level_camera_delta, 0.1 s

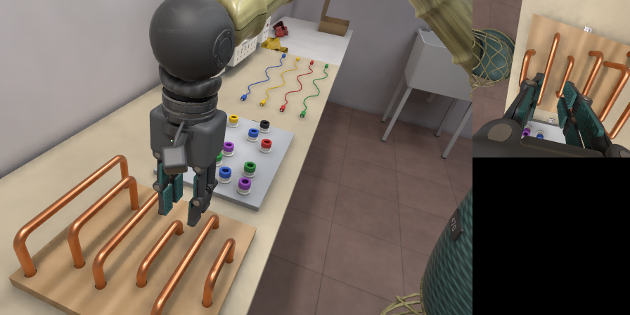R -35 325 338, -1 100 0, -93 -1 37, 33. Camera 479, 7 58 81, 99 -12 0

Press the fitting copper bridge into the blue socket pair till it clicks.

R501501499500500500500
